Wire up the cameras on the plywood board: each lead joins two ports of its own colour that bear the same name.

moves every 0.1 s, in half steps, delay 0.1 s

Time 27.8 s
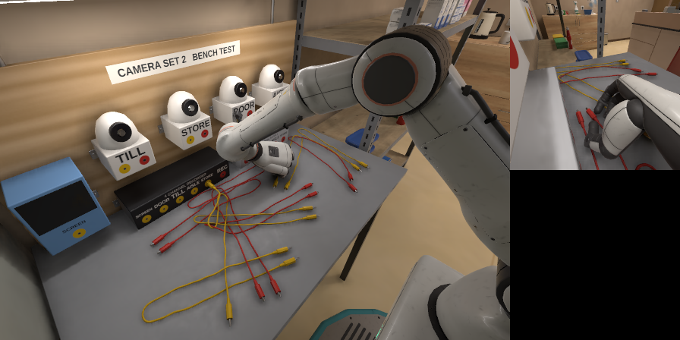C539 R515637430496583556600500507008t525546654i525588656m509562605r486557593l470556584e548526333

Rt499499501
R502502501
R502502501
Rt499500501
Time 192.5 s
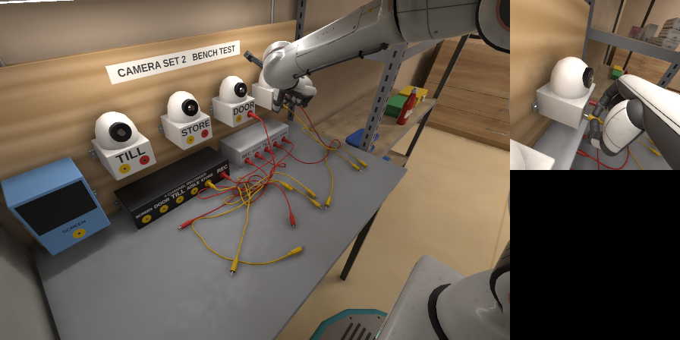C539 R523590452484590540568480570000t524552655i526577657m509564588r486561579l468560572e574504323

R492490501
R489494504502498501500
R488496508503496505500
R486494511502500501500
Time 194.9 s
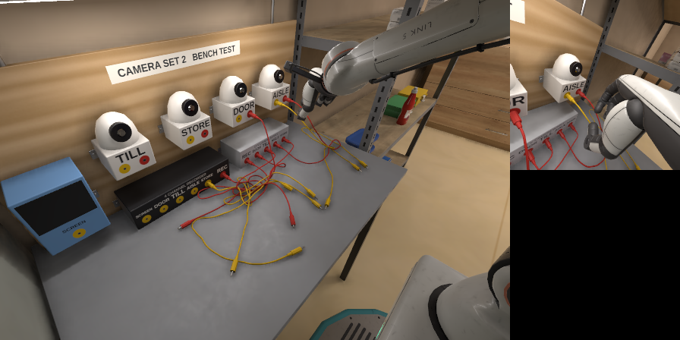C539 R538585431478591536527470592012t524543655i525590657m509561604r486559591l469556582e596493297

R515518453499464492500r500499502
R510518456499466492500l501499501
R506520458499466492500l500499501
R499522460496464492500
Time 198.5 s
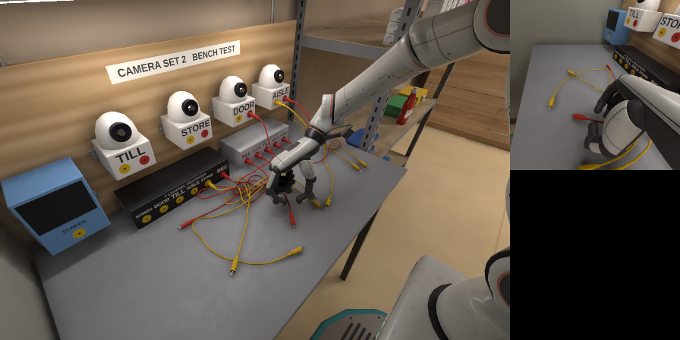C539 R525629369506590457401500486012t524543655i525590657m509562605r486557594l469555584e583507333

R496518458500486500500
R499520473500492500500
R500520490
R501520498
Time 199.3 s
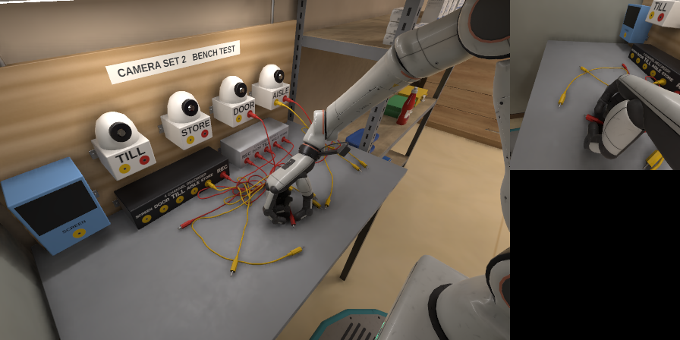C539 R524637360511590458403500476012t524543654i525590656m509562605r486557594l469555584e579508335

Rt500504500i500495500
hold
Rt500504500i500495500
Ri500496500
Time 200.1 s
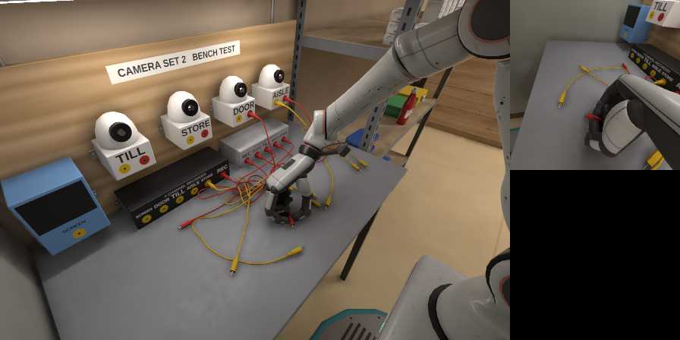C539 R524637360511590458403500476002t525549654i526582656m509562605r486557594l469555584e579508335

Rt500503499i501496498r500500499
Rt501513494i502487493m500500497r500501496l501501497
Rt502523488i504478486m500499495r500500496l501501496
Rt503525487i505476485r500500496
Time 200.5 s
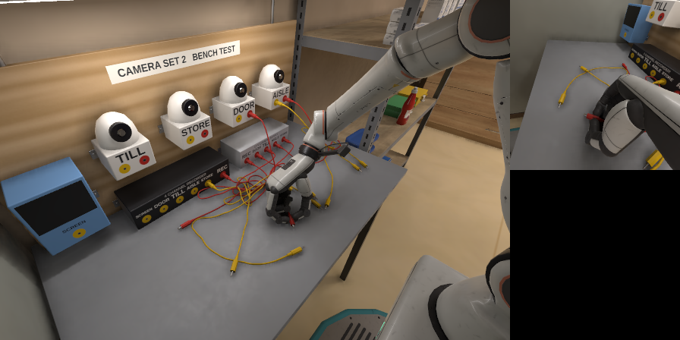C539 R524637360511590458403500476000t525551653i526579656m509562603r486557592l470556582e579508335

Rt503521490i504480488m500500495r500500496l501501496
Rt503517493i503483491m500500495r500500496
Rm500500496r500501496l500501497
Rt503520490i504481488m500500496r499501496l500501497
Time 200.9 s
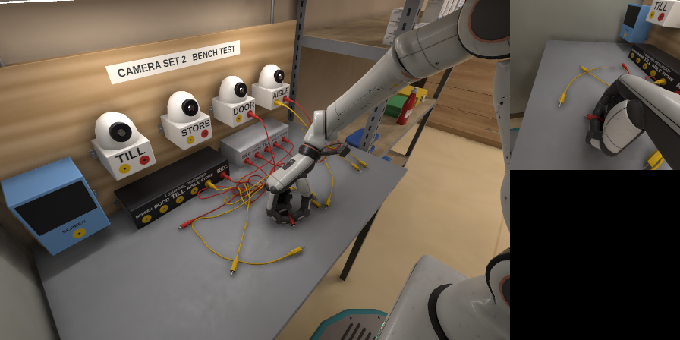C539 R524637360511590458403500476000t524552653i526579656m509562597r486557587l470557578e579508335

Rt504523488i505478486m500500496r499501496l500501497
R500494500t504525487i505476485m500500496r499501496l500501497
R500482500503500503500m500501497l500501497
R500466500504502498500t504524488i505477486m500501497r500502498
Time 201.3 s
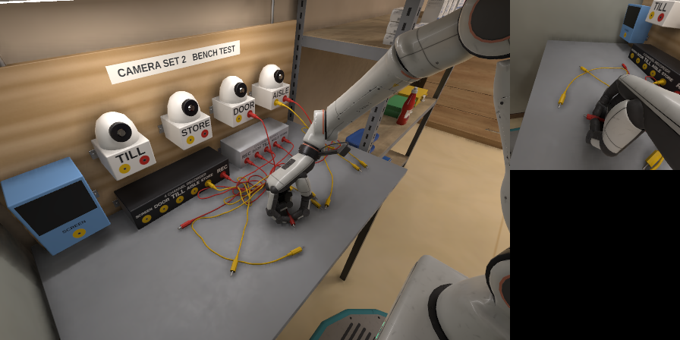C539 R524637360510590458403500476000t524552653i526579656m509562592r486558581l469559574e579508334

R497452500505506491500t503519490i504481488m500501497r500502498l500501498
R495438503504510483500t503516492i503483490m500502498r500502498
R492428504503516474500t503519491i504481489r499502498
R491428505503522471500t504522489i503479487
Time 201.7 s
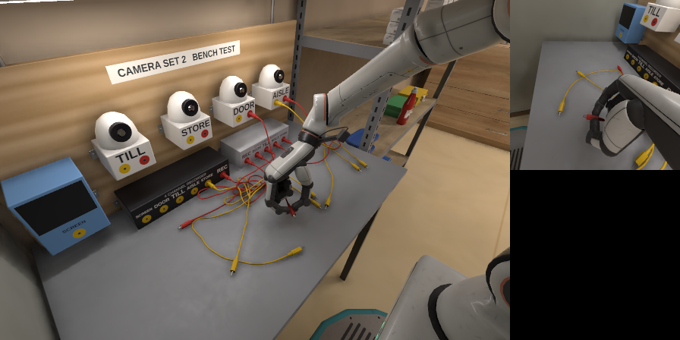C539 R523625361516590460402510482000t524552654i529578657m509564588r486560579l469560571e582503327

R491434505504524473500t504524486i502477485r500501500
R492436504506526474500t505526485i504476484l501499501
R492440504506528474500
R493446505506528477500m500500501
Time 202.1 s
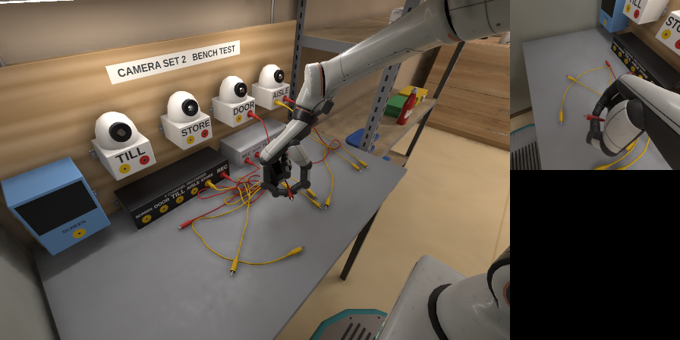C539 R522612362526587459404528499000t523552654i526578656m509564588r486561579l469560571e584498316

R493448505506530479500
R495450503508530481500
R495450503510532482500
R493454502510532485500
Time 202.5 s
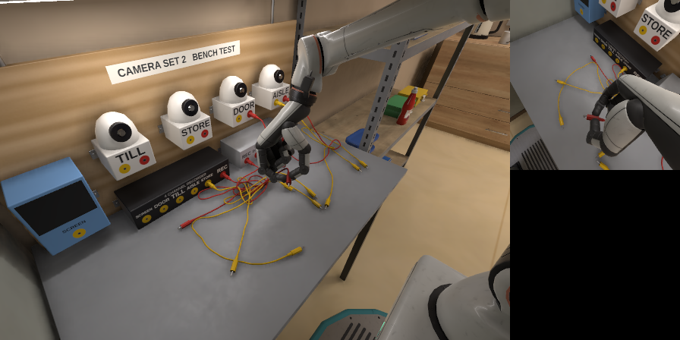C539 R520600363530585456414544525000t523552654i527578656m509564589r486562579l469559572e587496309

R495454503511532486500
R495456503510534488500
R496456502510534490500
R494456501512534492500
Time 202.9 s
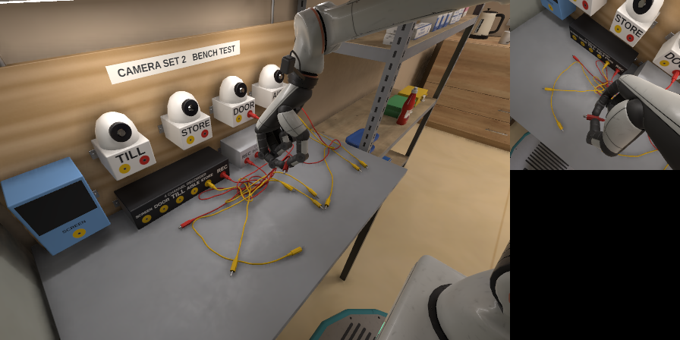C539 R519590364527585455429549550000t523552654i527578656m509564589r486562579l469559572e590494303

R493456502514534493500
R493458502514534493500
R495460503514534496500
R493460502514534499500
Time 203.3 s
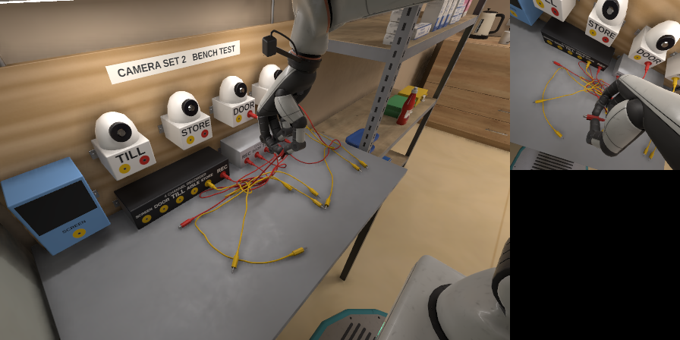C539 R517581365520588457448546571000t523552654i527578656m509564589r486562579l469559572e594493297

R493460502513534500500
R490460502514534501500t507526485i504476485
R486460504513534503500
R479468504513534503500
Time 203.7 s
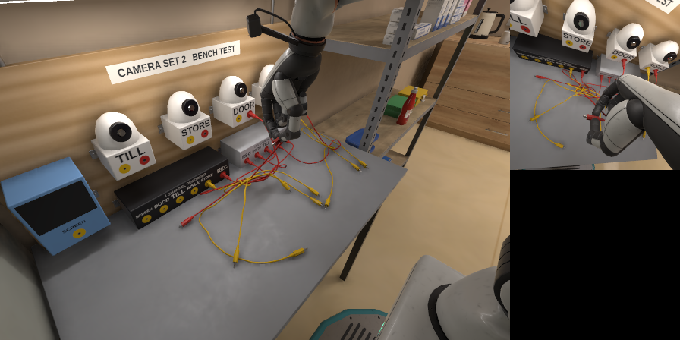C539 R514573366508593463469538587000t523553654i527578656m509564589r486562579l469559572e598492291

R472482506513536503500
R469500506512536502500
R471522504508536499500
R472536503510536498500
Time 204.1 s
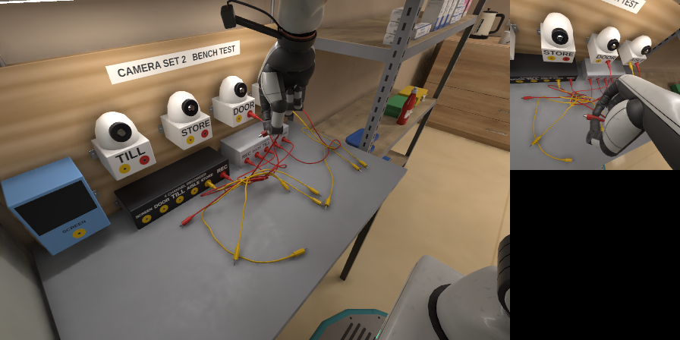C539 R507571367497596471494529595000t523552654i526578656m509564589r486562579l469559572e598492291

R473540501511534499500
R473542501513534500500
R472540506514534501500
R468538510517534504500
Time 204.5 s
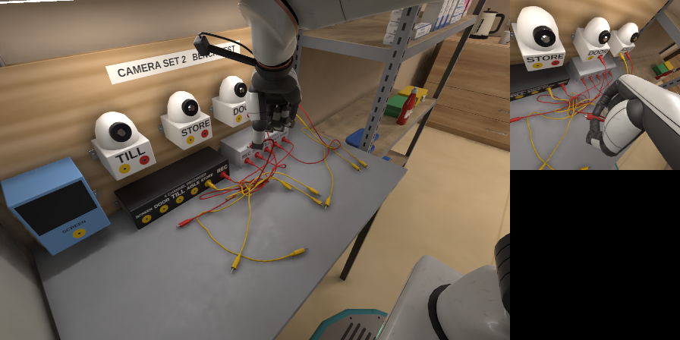C539 R500580369491598480520521596000t524552654i526578656m509564589r486562579l469559572e592493294

R466534513519534505500
R465530518519532508500
R463524524520530511500
R462518528523528513500
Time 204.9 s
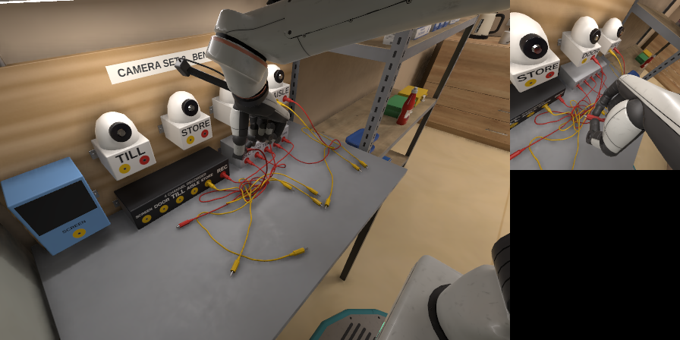C539 R492587373484599498543509590000t524552654i526578656m509564589r486562579l469559572e583494297

R461512532523528516500
R459508534522526518500
R460506537522526518500
R457504540520524519500
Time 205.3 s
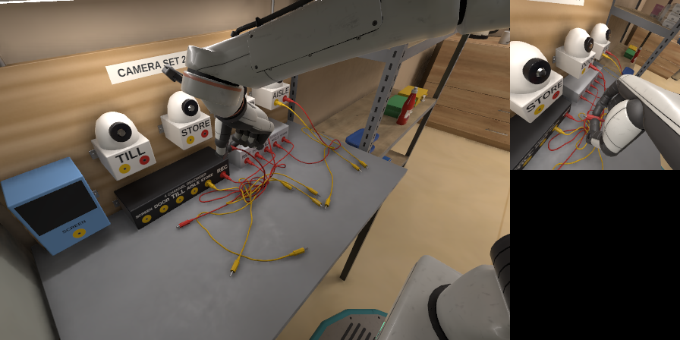C539 R483590381475596516558502581000t524552654i526578656m509564589r486562579l469559572e573497301

R453502544518520520500
R464500535514514514500
R485498516
hold
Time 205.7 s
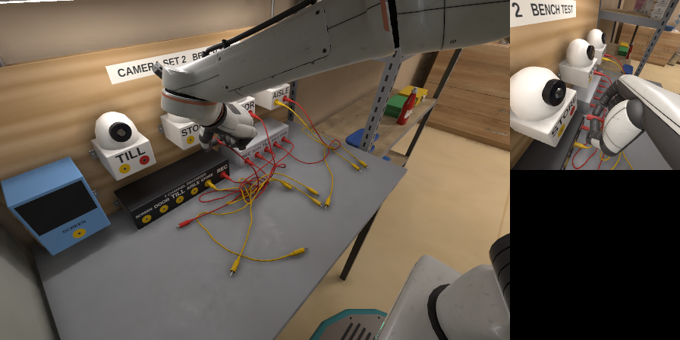C539 R472591391468589533570500571000t524552654i526578656m509564589r486562579l469559572e563502304

Rt506525486i504479487
Rt506521489i504482490m500500498r499501498l500501499
R499500504500504500500t505516491i502486492m500501497r499501497l500501498
R494500511495510496500t504512494i502490495r500501498
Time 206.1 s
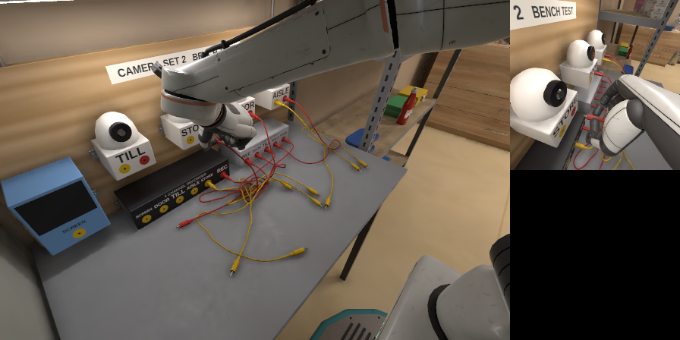C539 R472590391467588533571500571000t525552654i526578657m509565588r485562578l468560571e563502304

R487498515492512494500m500499500l501500500
R486500517492514494500t503514494i503488494m500499502r500500501l501499501
R489500514494512495500t503516492i503485492l501499502
R491500511t503519490i503482489r500499501
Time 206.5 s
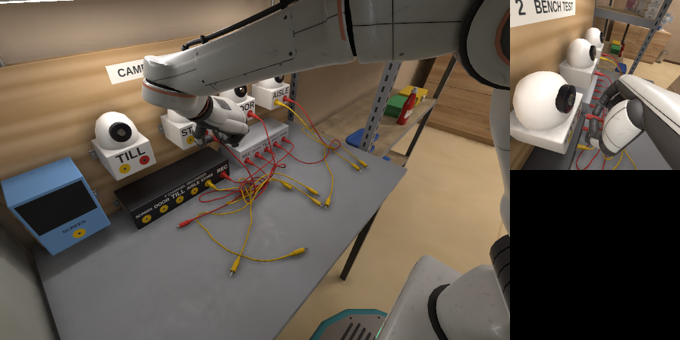C539 R470591394473591532576500565000t526552654i527579657m509564587r486562578l468560570e556507308

R492498509t503521489i503480488
R494498508
R498496506t503516492i502484491m500500499r499501499l500501499
R498496506t503514493i502486492
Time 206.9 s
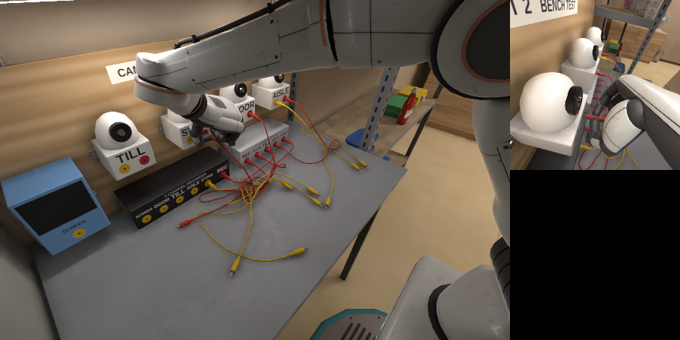C539 R468591396475592531578500562000t525553654i526579657m509564588r486561579l469560572e552510310

Rt504517492i503484491
Rt504519490i504481489m500500501l501499501
Rt505522488i505479487r500500501
Rt505525486i505475484
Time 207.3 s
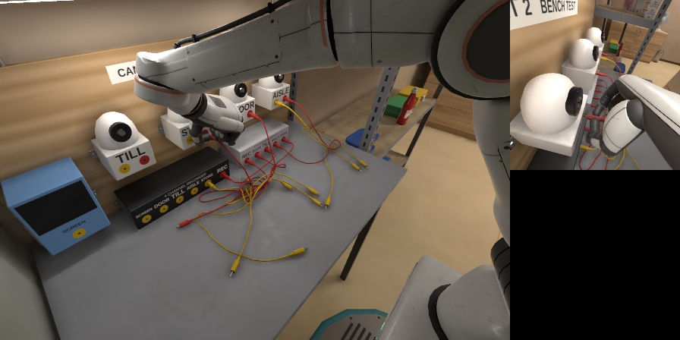C539 R468591396475592531578500562000t524553654i526579657m509564588r485562578l468560571e552510310

R497494503
hold
R496496505
R496500505
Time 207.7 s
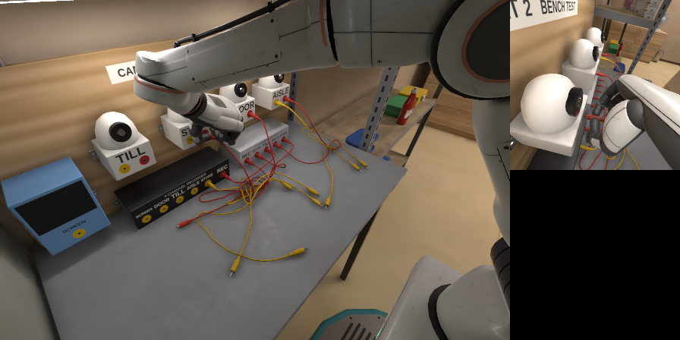C539 R468590396475592531578500562000t524553654i527579657m509564588r485562579l468559572e552510310

R499502507
R499504507
hold
R496498507
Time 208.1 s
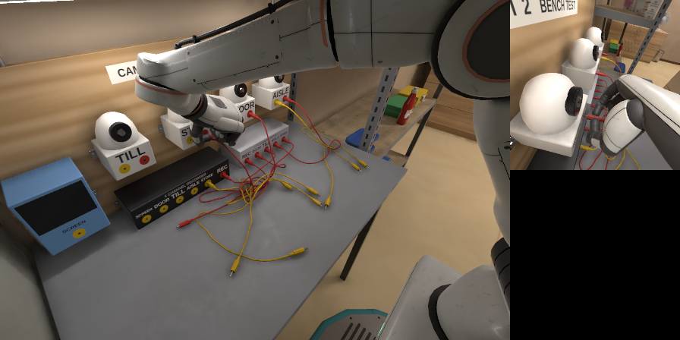C539 R468591396475592531578500562000t524553654i527579656m509564588r485562579l468559572e552510310

R495496506
hold
hold
R504498498505498504500
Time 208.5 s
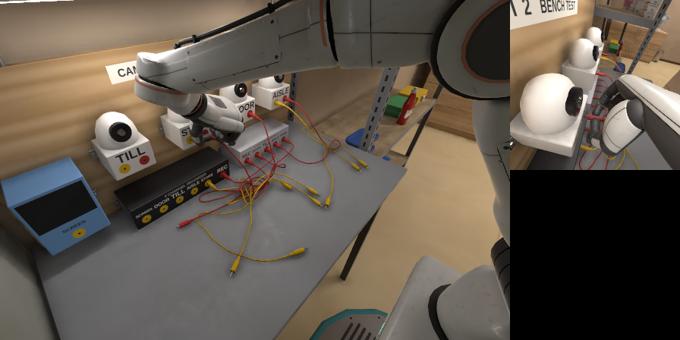C539 R468591396475592531578500562000t523553654i527579656m509564588r485562579l468559572e552510310

R512498489506498508500
R512498489505500507500
Rt505524486i504478486
R504498498498500499500t505521488i503480488r500500499
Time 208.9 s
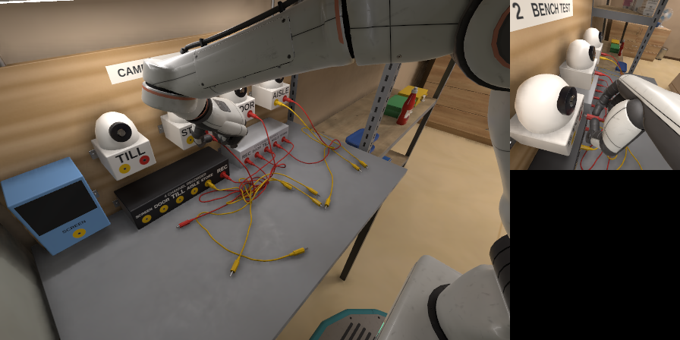C539 R469591395471589535578501563000t525553654i527579656m509564588r485562579l468559572e556507308

Rt505517491i503484491m500500498r500501498l500501499
Rt504513494i502488494m500501498
Rt502512494m500500499
Rm500500501r500499500
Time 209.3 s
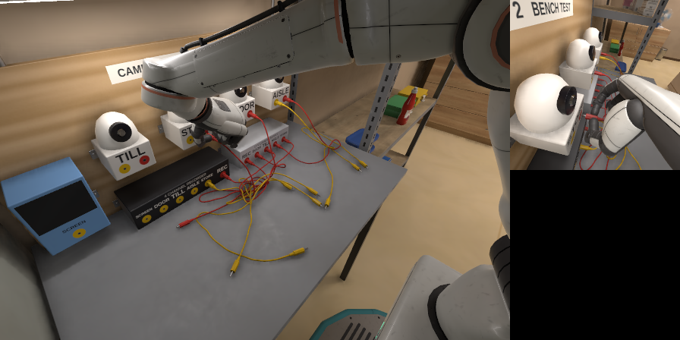C539 R469591394472590534578501563000t526552654i529579657m509565587r486562578l468560571e555507308

Ri501489494r500499501l501499501
R504498501
hold
hold
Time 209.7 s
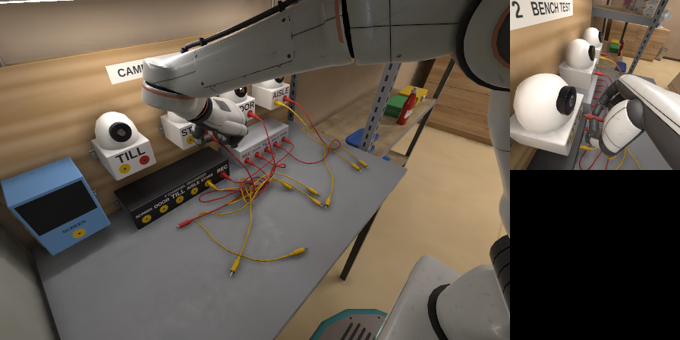C539 R469591394472590534578501563000t526552654i527579657m509565588r486561579l468560572e556507308

hold
R500498500497496497500
R499498502494494492500
R499498504495496493500
R498500506
